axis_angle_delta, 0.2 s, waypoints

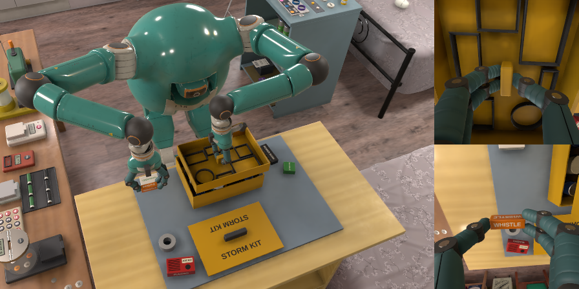R 482 -260 888, 0 0 -100, 4 100 0, 42, tips 0 -30 146, 12 29 147, -12 30 147. L 427 -3 834, 1 5 -100, 100 0 1, 9, tips 0 13 145, 12 -13 146, -12 -13 147. Base. Camera 1184 -361 1893, -59 26 -76, 37 93 3

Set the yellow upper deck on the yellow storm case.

right position: 0.0 0.0 0.0; gripper: 2.7; thumb: 0.0 1.1 -0.3; index: 0.0 -0.9 -0.2; middle: 0.0 -1.0 -0.2
left position: -0.9 -0.6 -0.5; rotation: -0.01 0.02 -1.00 0.5; gripper: 0.0; thumb: 0.0 -2.4 -1.3; index: 0.0 1.9 -0.9; middle: 0.0 2.0 -0.9
base: 0.0 0.0 0.0
